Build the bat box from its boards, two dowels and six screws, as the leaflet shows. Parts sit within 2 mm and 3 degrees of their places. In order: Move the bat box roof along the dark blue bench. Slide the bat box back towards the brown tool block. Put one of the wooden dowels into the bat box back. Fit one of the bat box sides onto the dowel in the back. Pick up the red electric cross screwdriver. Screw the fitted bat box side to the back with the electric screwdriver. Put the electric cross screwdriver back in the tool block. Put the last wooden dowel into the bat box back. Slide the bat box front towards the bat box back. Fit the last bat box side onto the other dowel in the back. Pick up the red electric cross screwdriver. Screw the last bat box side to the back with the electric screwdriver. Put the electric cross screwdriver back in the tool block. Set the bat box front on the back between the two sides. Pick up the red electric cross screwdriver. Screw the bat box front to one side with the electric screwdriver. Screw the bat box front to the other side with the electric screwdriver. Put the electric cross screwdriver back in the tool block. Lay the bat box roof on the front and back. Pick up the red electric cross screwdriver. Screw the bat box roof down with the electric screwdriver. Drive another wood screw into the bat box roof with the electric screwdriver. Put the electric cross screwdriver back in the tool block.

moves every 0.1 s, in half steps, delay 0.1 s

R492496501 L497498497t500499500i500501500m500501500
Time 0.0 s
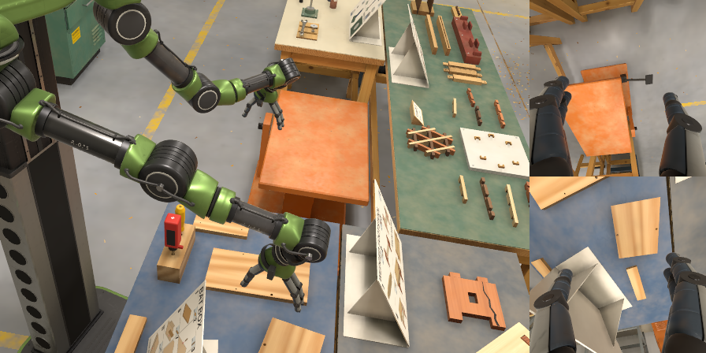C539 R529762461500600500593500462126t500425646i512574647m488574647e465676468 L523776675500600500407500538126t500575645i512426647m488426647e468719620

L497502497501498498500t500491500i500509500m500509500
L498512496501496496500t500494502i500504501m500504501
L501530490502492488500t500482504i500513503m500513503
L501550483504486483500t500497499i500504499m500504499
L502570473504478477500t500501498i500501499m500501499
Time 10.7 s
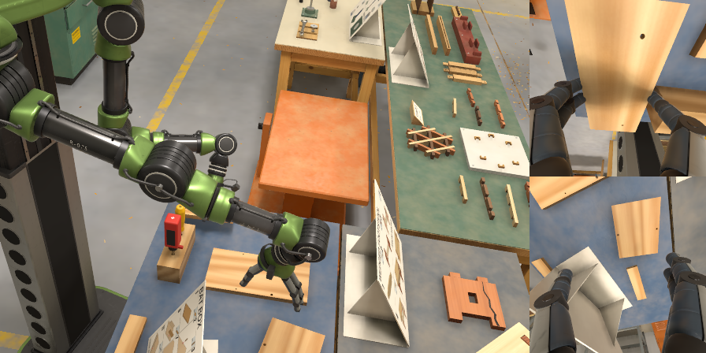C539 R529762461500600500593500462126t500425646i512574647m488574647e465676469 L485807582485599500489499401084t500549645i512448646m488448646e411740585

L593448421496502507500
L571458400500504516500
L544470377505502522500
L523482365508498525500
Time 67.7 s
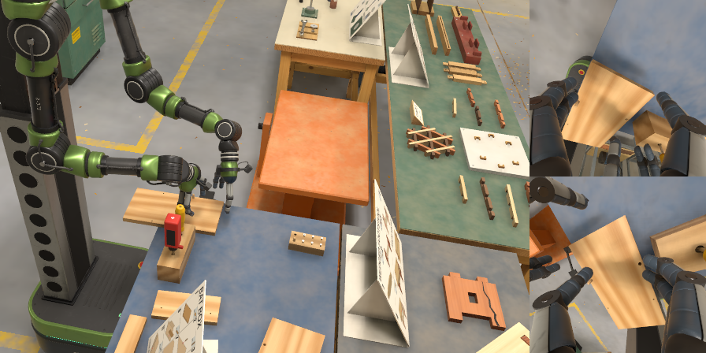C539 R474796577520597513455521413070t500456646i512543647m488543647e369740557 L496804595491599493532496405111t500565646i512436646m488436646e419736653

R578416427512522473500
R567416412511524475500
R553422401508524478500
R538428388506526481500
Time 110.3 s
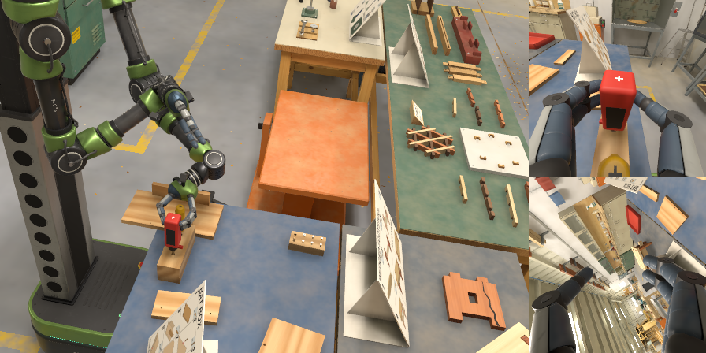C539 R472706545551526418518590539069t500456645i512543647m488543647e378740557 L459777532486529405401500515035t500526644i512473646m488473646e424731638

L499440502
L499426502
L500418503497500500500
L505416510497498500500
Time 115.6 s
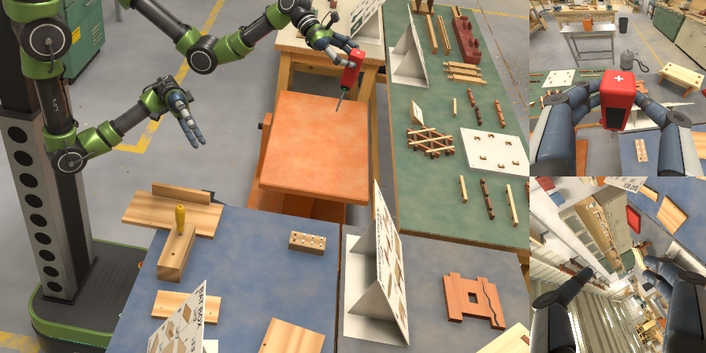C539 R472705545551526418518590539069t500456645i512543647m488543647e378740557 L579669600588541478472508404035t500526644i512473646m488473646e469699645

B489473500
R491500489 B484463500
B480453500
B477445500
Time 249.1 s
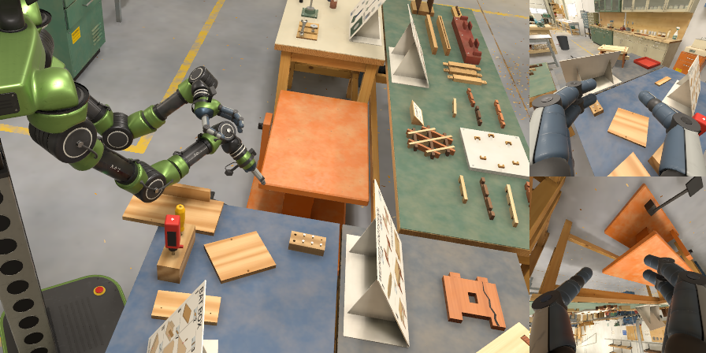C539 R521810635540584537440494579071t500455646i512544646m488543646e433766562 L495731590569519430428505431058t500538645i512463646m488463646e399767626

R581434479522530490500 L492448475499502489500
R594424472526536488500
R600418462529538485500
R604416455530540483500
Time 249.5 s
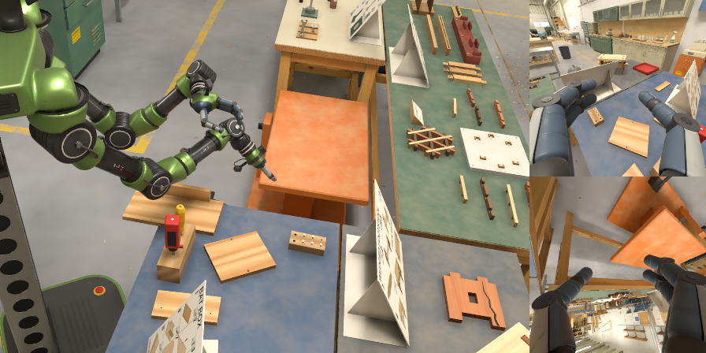C539 R534800631551577539453487587071t500455646i512544646m488543646e439762563 L494723586569515430428509431058t500538645i512463646m488463646e401766625

R603416446528540482500
R602418442528540482500
R598420434528540482500
R596422427528540482500
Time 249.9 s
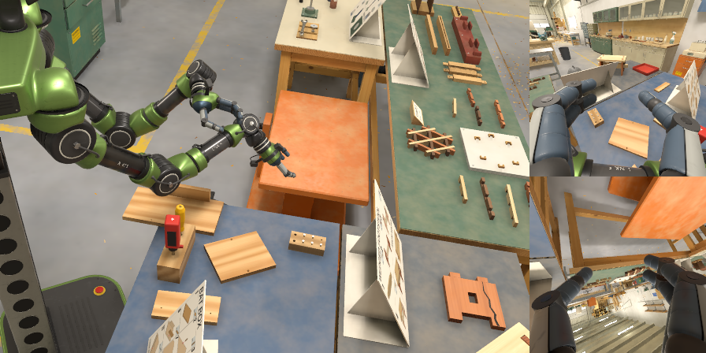C539 R552786623566565538471476593071t500455646i512544646m488543646e447757562 L494723586569515429428509431058t500538645i512463646m488463646e401766625

R593422421528540482500
R590422419528538482500
R587422413528538482500
R583424408528538482500
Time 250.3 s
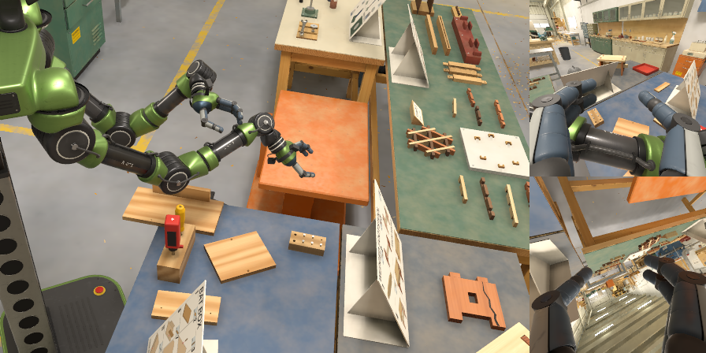C539 R568774611579553531489462592071t500455646i512544646m488543646e454753559 L494723586569515429428509431058t500538645i512463646m488463646e401766625

R580426403530538481500
R575428399530538481500
R571430395528540479500
R566432391528540479500
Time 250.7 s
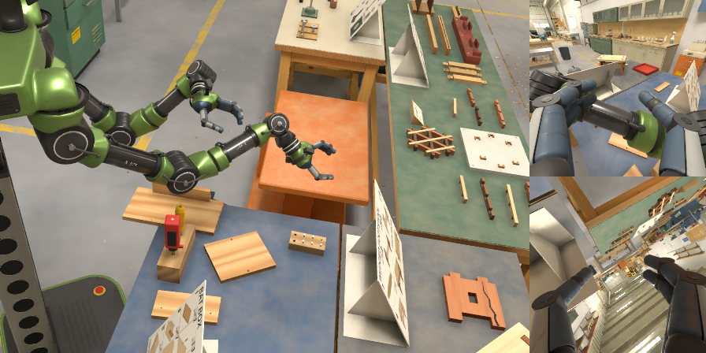C539 R582762595589540521503448585071t500455646i512544646m488543646e460748555 L494723586569515429428509431058t500538645i512463646m488463646e401766625

R560434389527540478500
R557434386527538478500
R553438382527538478500
R547440380527538478500
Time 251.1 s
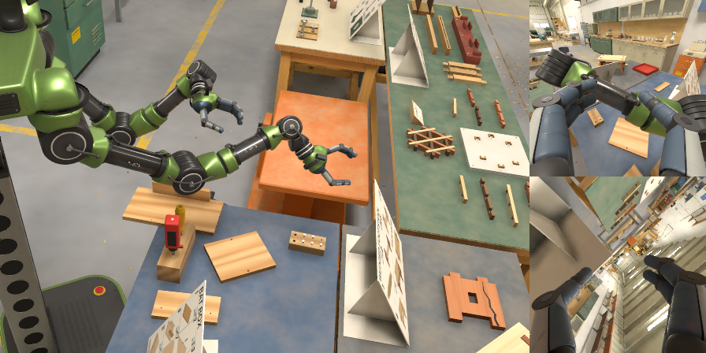C539 R593751577596527505514435574071t500455646i512544646m488543646e466745550 L494723586569515429428509431058t500538645i512463646m488463646e401766625

R540444379527538478500
R535444378527538478500
R531448377528538476500
R527452376528538476500
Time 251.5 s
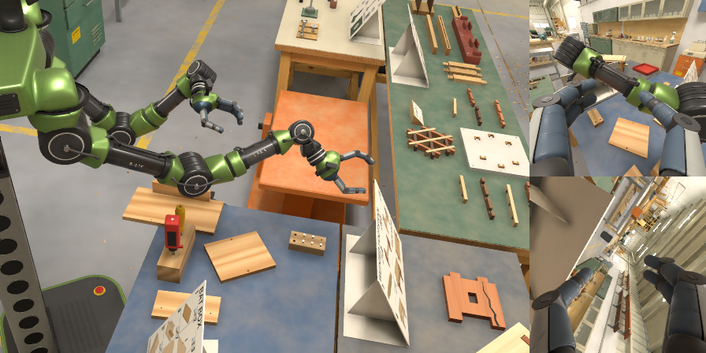C539 R600742557598516488520422560071t500455646i512544646m488543646e471741544 L494723586569515429428509431058t500538645i512463646m488463646e401766625

R521456373526538475500
R515460374525538477500
R510464374525538477500
R505466376525538477500
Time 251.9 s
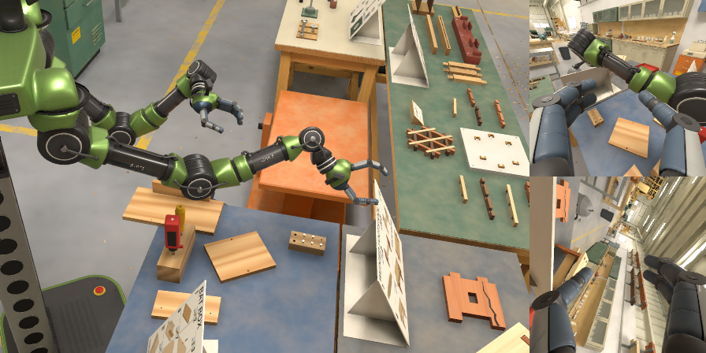C539 R604735536595506469520412543071t500455646i512544646m488543646e474738538 L494723586569515429428509431058t500538645i512463646m488463646e401766625

R501470378526538475500
R496476378525538474500
R490482382525538474500
R486486381525538474500
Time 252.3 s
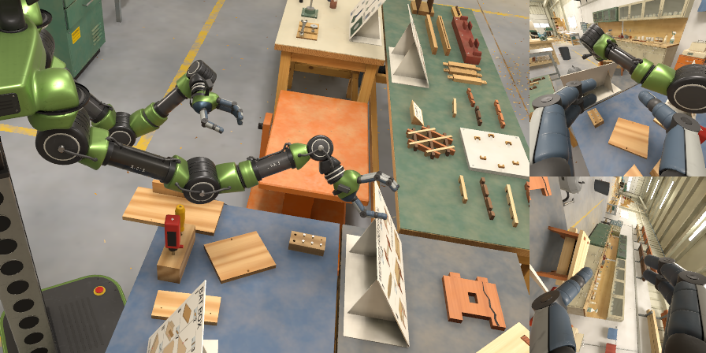C539 R605731516587499450514404525071t500455646i512544646m488543646e477736532 L494723586569515429428510431058t500538645i512463646m488463646e401766625

R481492384525538474500
R478496393524536475500
R482498422516526482500
hold
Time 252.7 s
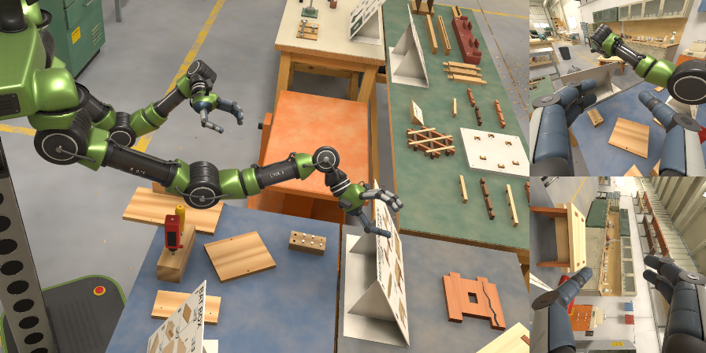C539 R603730497574496433504401510071t500455646i512544646m488543646e478735526 L494723586569515429428510431058t500538645i512463646m488463646e401766625

hold
hold
hold
hold
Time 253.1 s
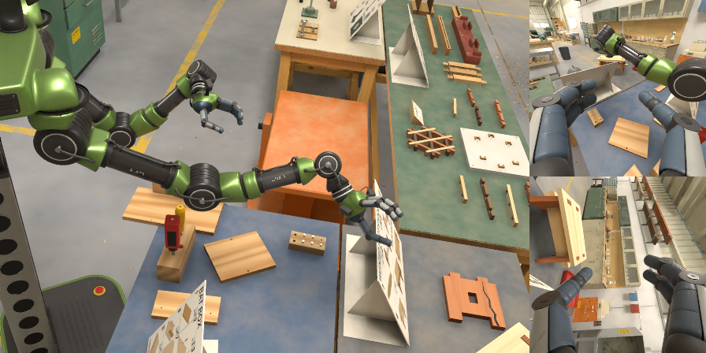C539 R602730493571496430502400508071t500455646i512544646m488543646e478735525 L494723586569515429428509431058t500538645i512463646m488463646e401766625

hold
hold
R495496503 L496498502
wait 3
L496498502
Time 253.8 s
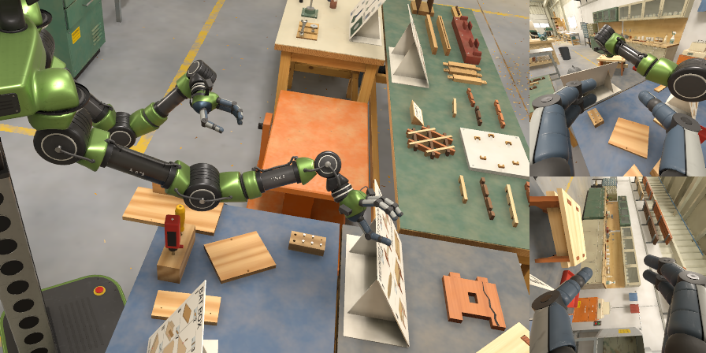C539 R602730494571496430502400508071t500455646i512544646m488543646e478735525 L494723586569515429428509431058t500538645i512463646m488463646e401766625

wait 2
R486500467508512491500
R478506434517522483500
R467514406522532477500
R463520398525536474500
R459528403523536473500
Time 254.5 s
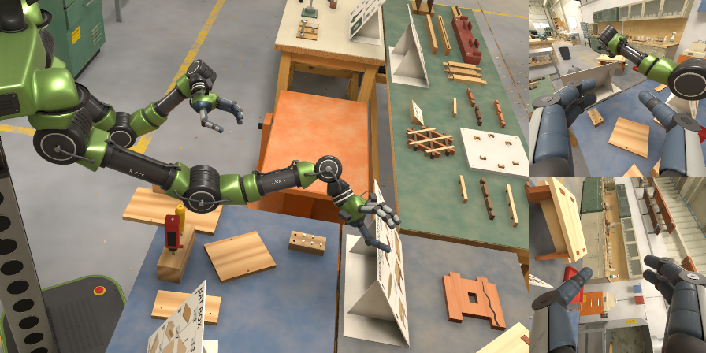C539 R599732483562496422494400500071t500455646i512544646m488543646e478735521 L494723586569515429428509431058t500538645i512463646m488463646e401766625

R457534406525536471500
R452542412523536473500
R447546414525536471500
R445554419525536471500
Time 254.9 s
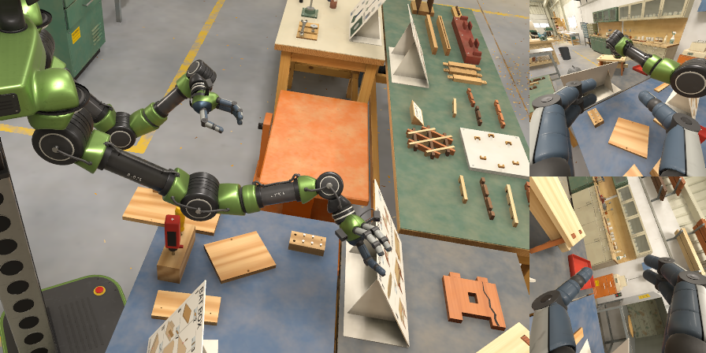C539 R592738468545500411477403489071t500455646i512544646m488543646e478737516 L494723586569515429428509431058t500538645i512463646m488463646e401766625

R444560421525536471500
R441566427523536470500
R439572430523534470500
R435582434523534470500
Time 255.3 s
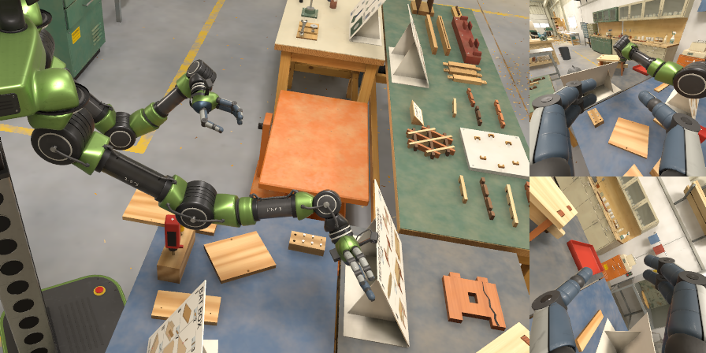C539 R583748454526507404459411482071t500455646i512544646m488543646e475741511 L494723586569515429428510431058t500538645i512463646m488463646e401766625

R434584436524534468500
R430590441524532468500
R429590442524532468500
R425596447524532468500
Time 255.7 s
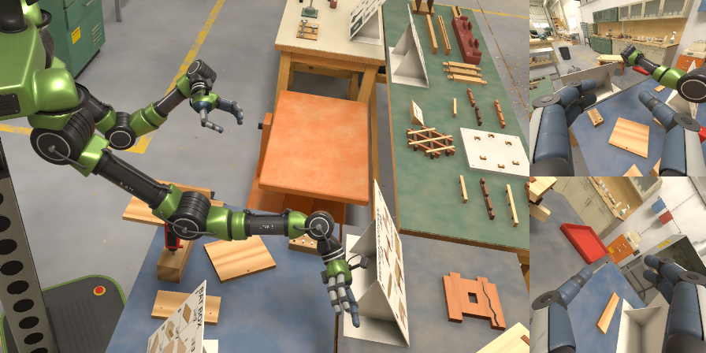C539 R573763444510517402441422480071t500455646i512544646m488543646e470748506 L494723586569515429428510431058t500538645i512463646m488463646e401766625

R423596448524532468500
R421596451524530465500
R418596454524530465500
R417594456523528464500
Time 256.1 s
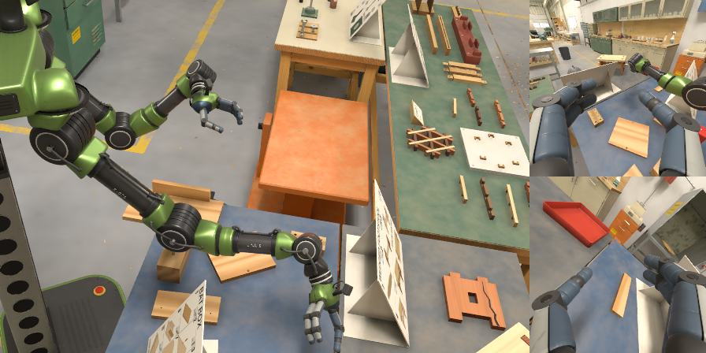C539 R561779435497530405424437482071t500455646i512544646m488543646e462756502 L494723586569515429428509431058t500538645i512463646m488463646e401766625

R416592457523528464500
R414590459523528464500
R413584463522528461500
R412578465522526461500
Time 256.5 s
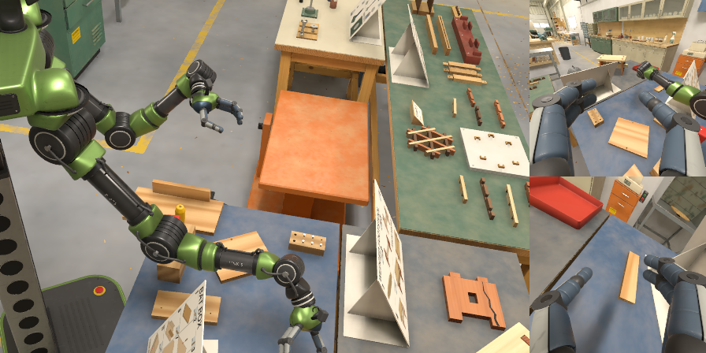C539 R547795428490544411411456488071t500455646i512544646m488543646e452765500 L494723586569515429428510431058t500538645i512463646m488463646e401766625

R413572466521526460500
R418564470518524463500
R427554475517522467500
R443538481512516476500
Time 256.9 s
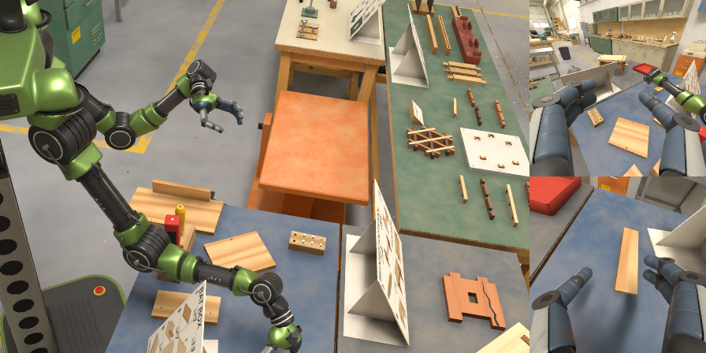C539 R534807423489557418403477497071t500455646i512544646m488543646e441773499 L494723586569515429428510431058t500538645i512463646m488463646e401766625

R461524488509510484500
R477512493
R488504498501502496500
hold
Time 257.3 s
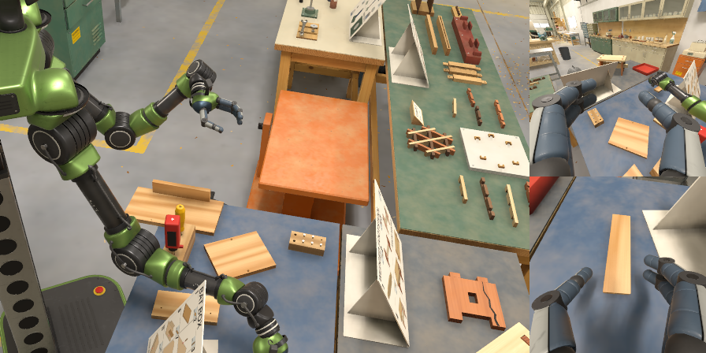C539 R528812421489562422401486502071t500455646i512544646m488543646e437775499 L494723586569515429428510431058t500538645i512463646m488463646e401766625

hold
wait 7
R500502500
R500510500
R500522500
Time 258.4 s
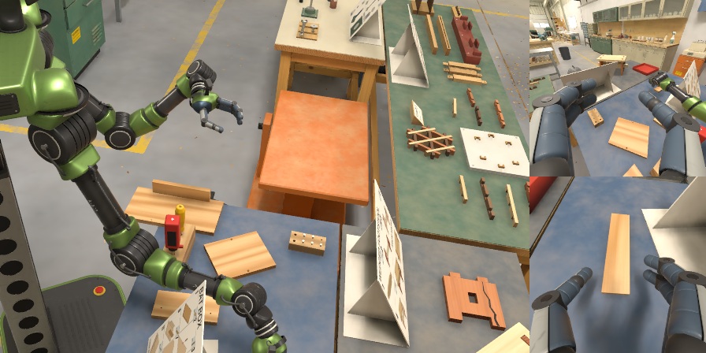C539 R528812421489562422401486502071t500455646i512544646m488543646e437775499 L494723586569515429428510431058t500538645i512463646m488463646e401766625

R497532500
R496536502
R496536502
R496532502
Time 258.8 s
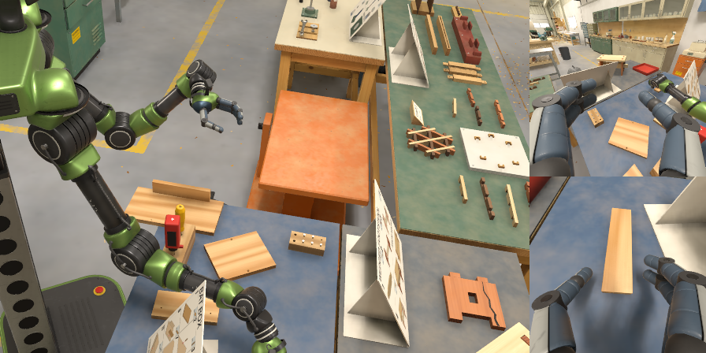C539 R528817421489562422401486502071t500455646i512544646m488543646e437775499 L494723586569515429428509431058t500538645i512463646m488463646e401766625

R497528500
R497520500
R497512500
R497506500
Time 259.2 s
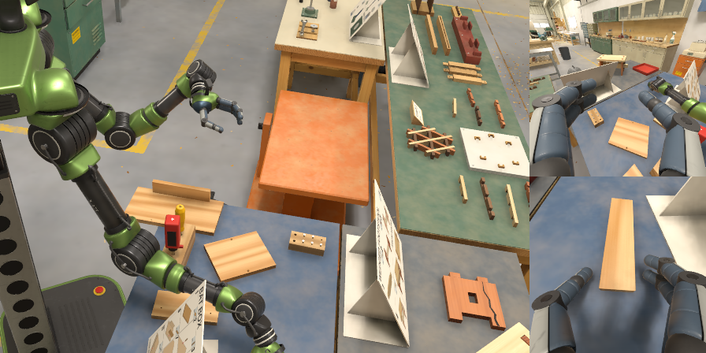C539 R528822421489562422401486502071t500455646i512544646m488543646e437774498 L494723586569515429428510431058t500538645i512463646m488463646e401766625

hold
hold
hold
Rt500508500i500491500m500491500
Rt500512500i500488500m500488500
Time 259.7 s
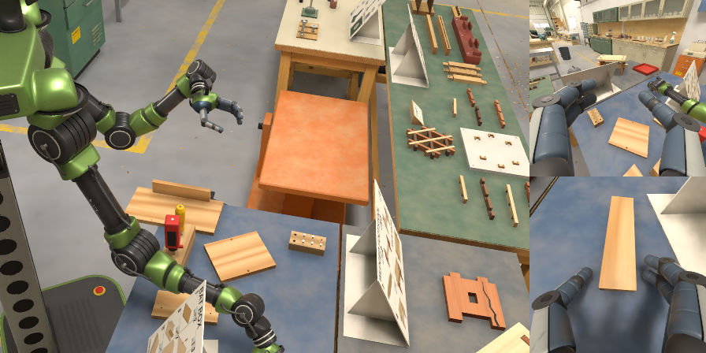C539 R528822421490561422401486502071t500455645i512544646m488543646e437774498 L494723586569515429428510431058t500538645i512463646m488463646e401766625

Rt500512500i500488500m500488500
Rt500512500i500488500m500488500
Rt500502500i500499500m500498500
Rt500507498i500496499m500495499
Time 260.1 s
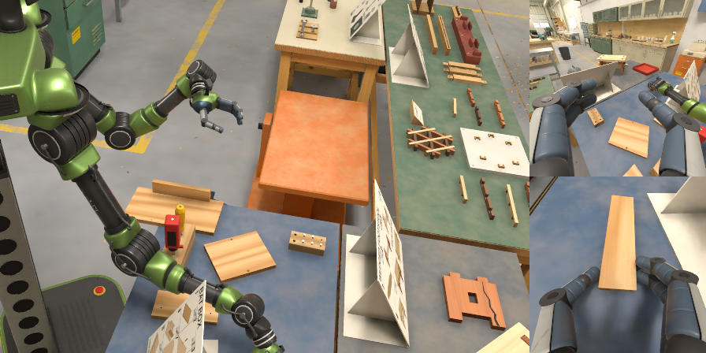C539 R528823421490562422401486502045t500468646i512529646m488531647e437774498 L494723586569515429428509431058t500538645i512463646m488463646e401766625

Rt500513496i500492498m500490497
Rt500517495i500489497m500486496
Rt500514496m500485496
Rt500514497i500493499m500480496
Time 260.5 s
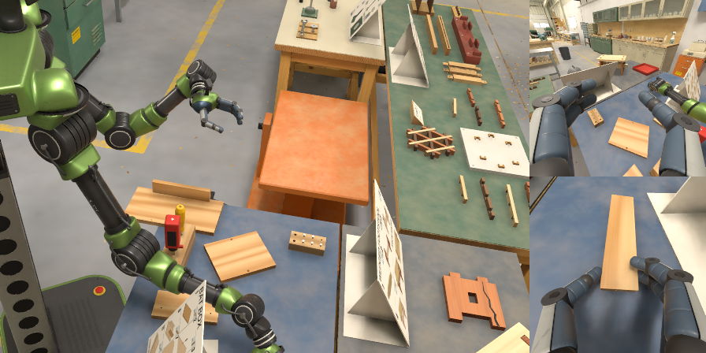C539 R528823421489562422401486502037t500473644i512521644m488533647e437774498 L494723586569515429428510431058t500538645i512463646m488463646e401766625

Rm500479495
Rm500478495
R499496502t500513497i500498500m500477495
hold
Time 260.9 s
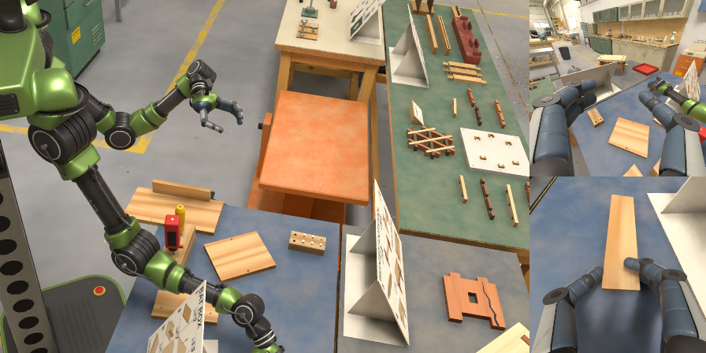C539 R528823421489562422401486502034t500473644i512516644m488533647e437774498 L494723586569515429428510431058t500538645i512463646m488463646e401766625

Rt500507499i500504501m500482497
R496496507t500504500i500507502m500486498
R494496516500496500500
R491496532500490500500t500506499
R488498548500484500500
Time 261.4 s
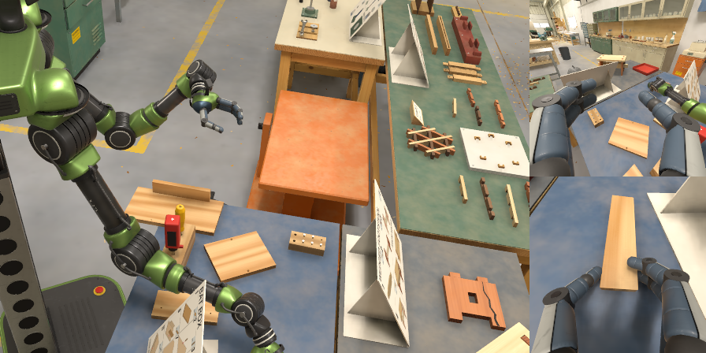C539 R528823423491562422401486501039t500471646i512522645m488532647e436775500 L494723586569515429428509431058t500538645i512463646m488463646e401766625

R485496564500478500500
R482498574500474500500
R480498580500472500500
R480498583500470500500
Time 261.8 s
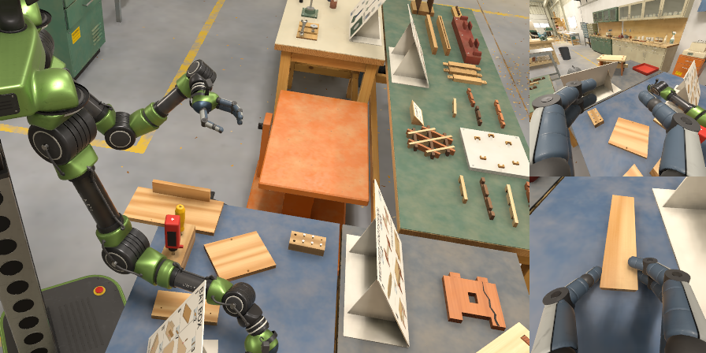C539 R526823434501562421402486487039t500471646i512522645m488532647e426780505 L494723586569515429428509431058t500538645i512463646m488463646e401766625

R480498583500470500500
R480498583498470499500
R480498583498470499500
R480498583500470500500
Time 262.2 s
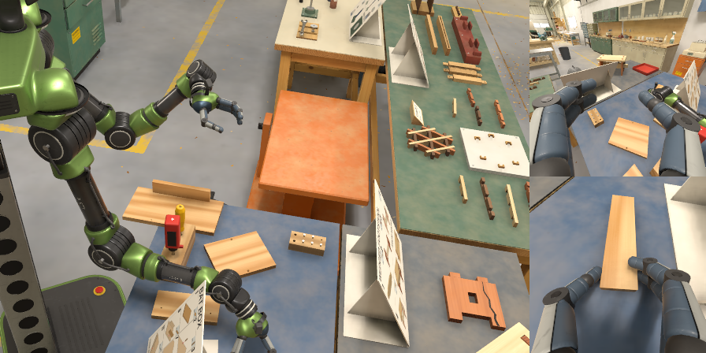C539 R523823447515561422405486471039t500471646i512522645m488532647e415784510 L494723586569515429428510431058t500538645i512463646m488463646e401766625

R481496581500468500500
R481498581501468498500
R481498581501468498500
R480498583501468498500
